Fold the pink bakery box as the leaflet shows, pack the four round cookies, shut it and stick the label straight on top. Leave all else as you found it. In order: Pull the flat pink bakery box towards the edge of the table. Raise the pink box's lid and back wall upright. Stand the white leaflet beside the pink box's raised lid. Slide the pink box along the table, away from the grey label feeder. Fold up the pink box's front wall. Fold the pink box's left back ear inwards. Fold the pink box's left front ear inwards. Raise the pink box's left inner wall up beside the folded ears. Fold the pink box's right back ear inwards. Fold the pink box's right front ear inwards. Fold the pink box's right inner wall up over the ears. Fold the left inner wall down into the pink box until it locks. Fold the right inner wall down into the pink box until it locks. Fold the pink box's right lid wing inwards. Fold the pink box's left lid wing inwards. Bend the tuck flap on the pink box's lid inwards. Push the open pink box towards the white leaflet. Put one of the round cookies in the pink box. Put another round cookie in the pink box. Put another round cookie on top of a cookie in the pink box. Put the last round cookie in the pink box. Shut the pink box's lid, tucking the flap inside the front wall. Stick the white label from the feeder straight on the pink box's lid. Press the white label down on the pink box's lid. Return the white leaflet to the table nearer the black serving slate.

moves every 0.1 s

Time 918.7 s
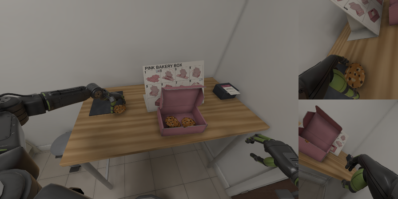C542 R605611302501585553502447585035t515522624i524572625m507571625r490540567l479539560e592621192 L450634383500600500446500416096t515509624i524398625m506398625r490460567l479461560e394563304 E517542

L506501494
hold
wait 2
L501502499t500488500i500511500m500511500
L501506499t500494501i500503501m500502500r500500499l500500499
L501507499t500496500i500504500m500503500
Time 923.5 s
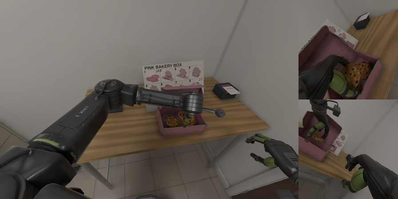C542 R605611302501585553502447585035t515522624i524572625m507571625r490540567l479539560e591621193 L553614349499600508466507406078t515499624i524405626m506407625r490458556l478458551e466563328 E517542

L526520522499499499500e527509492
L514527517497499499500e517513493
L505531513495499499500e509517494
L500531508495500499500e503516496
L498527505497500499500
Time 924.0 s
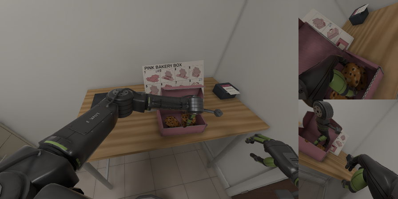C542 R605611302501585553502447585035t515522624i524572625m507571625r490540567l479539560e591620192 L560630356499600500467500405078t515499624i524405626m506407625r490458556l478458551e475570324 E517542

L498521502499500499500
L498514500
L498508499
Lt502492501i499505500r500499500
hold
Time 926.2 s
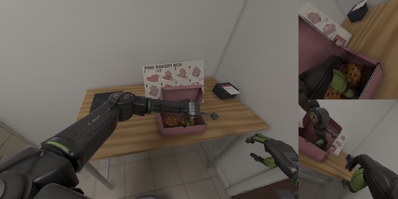C542 R605611302501585553502447585035t515522624i524572625m507571625r490540567l479539560e591620193 L559635356500600500467500405096t515513623i524395624m506393625r490459566l479460559e475574324 E517542

L499483500l500501501
L499474500
L499468499501500500500
L498464495502499500500e499480504
L496462491503498500500e498479504
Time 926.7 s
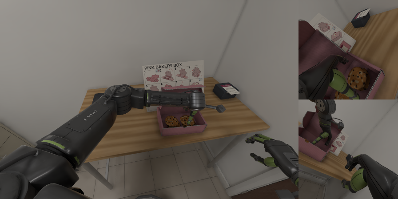C542 R605611302501585553502447585035t515522624i524572625m507571625r490540567l479539560e591621192 L559619355500600502468502405096t515513623i524395624m506393625r490460566l478461560e474567325 E517542

L492465481502497501500e497480504
L489469472501495501500
L486469466500493500500
L485467464499491500500
L485463470498491500500
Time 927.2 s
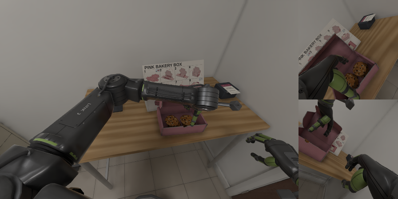C542 R605610302501585553502447585035t515522624i524572625m507571625r490540567l479539560e592620193 L553601339500600503480503402096t515513623i524395624m506393625r490460566l478461560e472558327 E517542

L487456477497491500500e504476499
L488450483497491500500e504459497
L490451487498492500500e501449495
L493470492499495500500e501467495
L497487497e502486497
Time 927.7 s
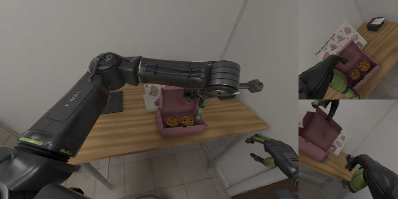C542 R605611302501585553502447585035t515522624i524572625m507571625r490540567l479539560e591620193 L549581332500600501493501400096t515513623i524395624m506393625r490460566l478461560e472540326 E517542

Le502499499
hold
hold
hold
B500499501
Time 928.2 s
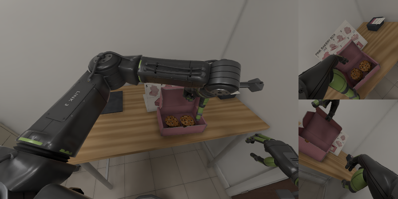C542 R605611302501585553502447585035t515522624i524572625m507571625r490540567l479539560e591621193 L549581332500600500493500400096t515513623i524395624m506393625r490460566l478461560e472539326 E517542

L498499498 B500497503
B500496504
L498499499500501500500 B501495504
L497499499 B501494505
L496499499500501500500 B501493506
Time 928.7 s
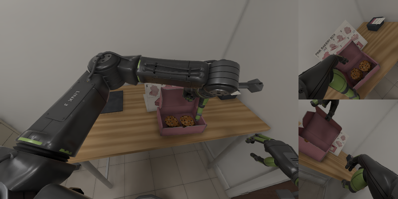C542 R605611302501585553502447585035t515522624i524572625m507571625r490540567l479539560e591620192 L548581332500600500491500400096t515513623i524395624m506393625r490460566l478461560e471539326 E517542

L496499499500502500500 B501492507
L496499498 B501491508
L496499498500502500500 B501490509
L495499498500502500500 B501490510
L495499498500502500500 B501489511
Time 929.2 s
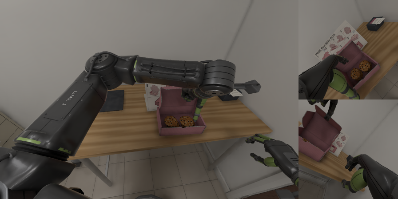C542 R605611302501585553502447585035t515522624i524572625m507571625r490540567l479539560e590621192 L546581331500600500488500401096t515513623i524395624m506393625r490460566l478461560e469540327 E517542

L495499498500502500500 B501488511
L495499498500502500500 B501487512
L495499498500503500500 B501486513
L494499498500503500500 B502486513
L494499498500503500500 B502486513
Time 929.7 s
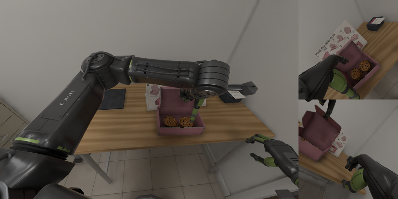C542 R605611302501585553502447585035t515522624i524572625m507571625r490540567l479539560e590621193 L544581331499600500483500401096t515513623i524395624m506393625r490460566l478461560e466540328 E517542

L494499498500503499500 B502485514
L494499498500503499500 B502484515
L494499498500503500500 B502484515
L494499498500503500500 B501484515
L493499497500503500500 B501483515
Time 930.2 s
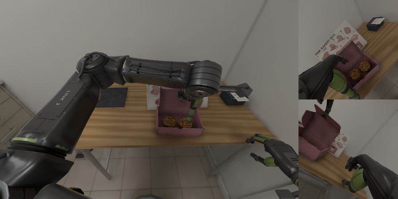C542 R605611302501585553502447585035t515522624i524572625m507571625r490540567l479539560e590620192 L542581330500600500477500403096t515513623i524395624m506393625r490460566l478461560e462540328 E517542

L493498498500503500500 B502483516
L494498498499503500500 B502483516
L494499499499503500500 B502483516
L493500499500503500500 B502483515
L493499498500503500500 B502483515
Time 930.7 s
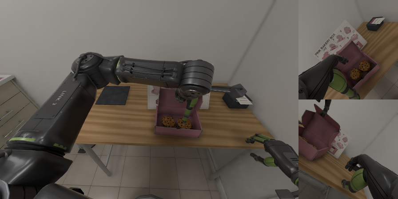C542 R605611302501585553502447585035t515522624i524572625m507571625r490540567l479539560e590621192 L539581329500600500472500404096t515513623i524395624m506393625r490460566l478461560e458541329 E517542

L493499498500503500500 B502483515
L494499498500503500500 B502484516
L494499499500503500500 B502484515
L493499499500503500500 B502484515
L493499499500503500500 B502485514
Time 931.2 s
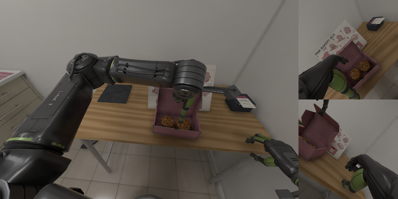C542 R605611302501585553502447585035t515522624i524572625m507571625r490540567l479539560e590621192 L536581329500600500466500406096t515513623i524395624m506393625r490460566l478461560e454541329 E517542

L494499499500503500500 B501486514
L494499499500503499500 B501486513
L494499498500502499500 B501486513
L495499498500502500500 B502487512
L496499499500502500500 B502487511
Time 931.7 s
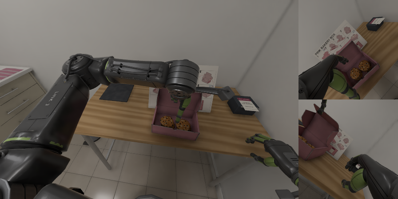C542 R605611302501585553502447585035t515522624i524572625m507571625r490540567l479539560e590621193 L534581329500600500462500408096t515513623i524395624m506393625r490460566l478461560e451542330 E517542

L495499500500502500500 B501488510
L495499500500502500500 B501489510
L495498498500502500500 B501491509
L495499499500502500500 B501491508
L496499500 B501492508
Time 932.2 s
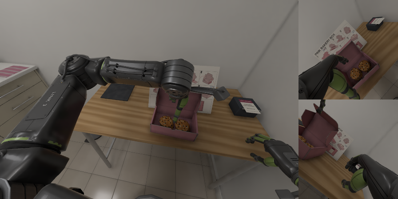C542 R605611302501585553502447585035t515522624i524572625m507571625r490540567l479539560e591621193 L532581329500600500458500409096t515513623i524395624m506393625r490460566l478461560e448543329 E517542

L497499499500501500500 B501493507
L497499499 B500494506
L497499499500501500500 B500495504
L497499499 B500496503
L497499499500501499500 B501497503
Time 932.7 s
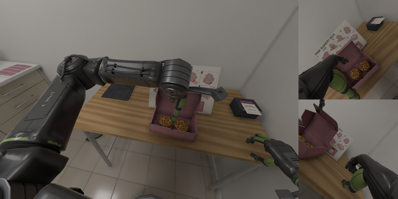C542 R605611302501585553502447585035t515522624i524572625m507571625r490540567l479539560e591621193 L531581329500600500457500410096t515513623i524395624m506393625r490460566l478461560e447543329 E517542

hold
hold
hold
hold
hold
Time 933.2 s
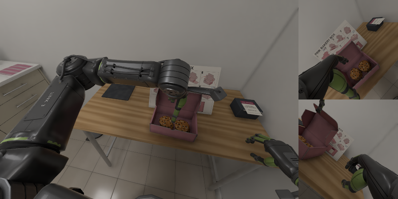C542 R605611302501585553502447585035t515522624i524572625m507571625r490540567l479539560e591620193 L531581328500600500457500410096t515513623i524395624m506393625r490460566l478461560e447543329 E517542

hold
L499499500
hold
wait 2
E493501
E471505
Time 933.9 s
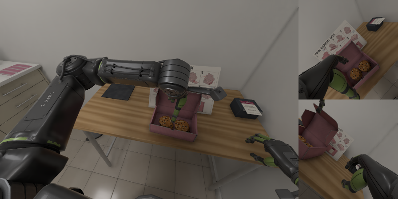C542 R605611303501585553501447585035t515522624i524572625m507571625r490540567l479539560e592620193 L530581329500600500457500410096t515513623i524395624m506393625r490460566l478461560e446543329 E517542

E440510
E413515
E403516
E415514
E445509
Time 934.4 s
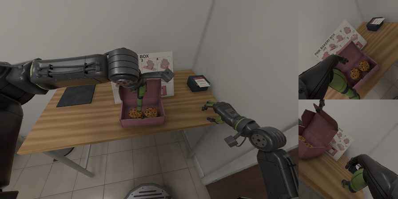C546 R568610338480585549468447578035t515522624i524572625m507571625r490540567l479539560e599619232 L490580332500600500496500400096t515513623i524395624m506393625r490460566l478461560e412542299 E493546

hold
hold
hold
hold
hold
hold
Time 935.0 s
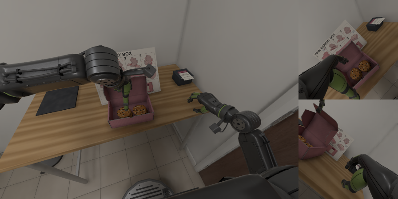C547 R557610344475585547461447575035t515522624i524572625m507571625r490540567l479539560e599619241 L480580331500600500506500400096t515513623i524395624m506393625r490460566l478461560e406541290 E488547

L497479508t500494501i500507501m500506500
L495460519t500488501i500516501m500512500
L494458526t500487501i500515501m500512500
L493466531t500489501i500512500m500512500
L491477537i500505500m500512500
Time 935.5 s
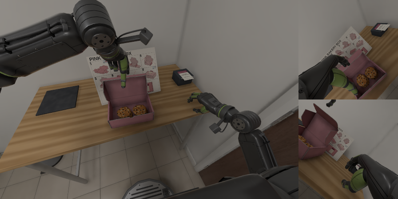C547 R557610344475585547461447575035t515522624i524572625m507571625r490540567l479539560e599619241 L477562344500600499506499400072t515498627i523413625m506408625r490460566l478461560e409535291 E488547

L489488543i500505500m500506500
L488498545t500498498m500505500e511501506
L488506544t500496499i501500500m500501500e512504507
L490517540t500497500i500503500m500505500l501500499e511512508
L492524532t500497500i500501500m500502500l501500500e510514508
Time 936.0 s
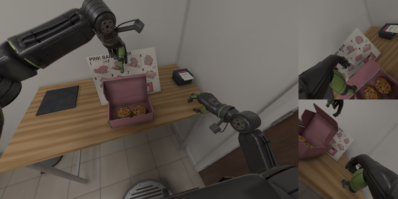C547 R557610344475585547461447575035t515522624i524572625m507571625r490540567l479539560e599619241 L472566368500600499506499400062t515493625i524416625m506416625r490460566l479461559e415537294 E488547

L495517518t500495500i500503500m500503500
Lt501486499i500506500m500506499r500500498l500499498
L500499498t500498500i500501500m500501500r500499500l500499500
L500499497501500500500i500498500m500498500r500500501
Lr500500501l500500501
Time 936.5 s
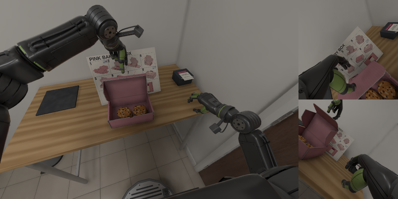C547 R557610343475585547461447575035t515522624i524572625m507571625r490540567l479539560e599619241 L471569371500600500506500400055t515488625i524418625m506418625r490460566l479460559e416539295 E488547

L499501499
L499508495
L500516490
L501519486
L501518484
